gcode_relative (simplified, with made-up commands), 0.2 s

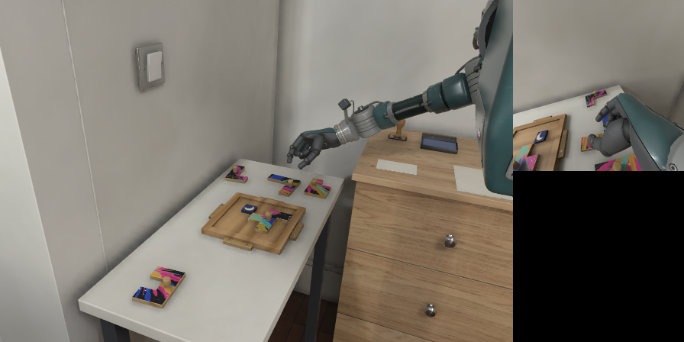R 470 -476 82, 33 68 -65, 90 -43 1, 15, tips 16 26 124, 15 68 125, 6 43 74, -10 40 66, -21 39 60. Base. Camera 167 529 550, 35 -83 -43, -92 -40 3

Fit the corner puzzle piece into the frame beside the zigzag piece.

G91 G1 X3.7 Y-4.1 Z-15.7 A-0.5 B0.4 C5.5 S14.8
